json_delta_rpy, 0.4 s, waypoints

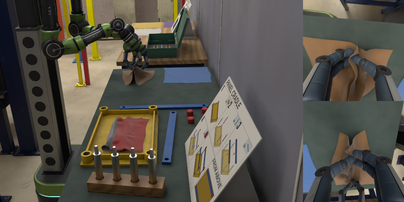R 422 -96 92, 0 0 -100, -100 0 0, 0, tips 0 -6 142, 12 7 144, -12 7 144. L 443 80 16, -1 0 -100, 100 1 -1, 0, tips 0 5 142, 12 -8 145, -12 -7 145. Base. Camera 639 -1873 668, -6 91 -40, 100 5 -4

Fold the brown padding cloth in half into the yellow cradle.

{"right": {"position": {"x": -0.2, "y": -0.5, "z": 9.3}, "thumb": {"thumb_x": 0.0, "thumb_y": 15.8, "thumb_z": -8.9}, "index": {"index_x": 0.0, "index_y": -12.5, "index_z": -6.0}, "middle": {"middle_x": 0.0, "middle_y": -13.5, "middle_z": -6.1}}, "left": {"position": {"x": -5.4, "y": 5.9, "z": 25.6}, "rotation": {"roll": 0.0, "pitch": 0.0, "yaw": -0.4}, "thumb": {"thumb_x": 0.0, "thumb_y": -15.6, "thumb_z": -9.0}, "index": {"index_x": 0.0, "index_y": 14.5, "index_z": -7.0}, "middle": {"middle_x": 0.0, "middle_y": 14.5, "middle_z": -6.9}}, "base": {"forward": -0.1, "left": 0.0, "turn_left": 0.0}}
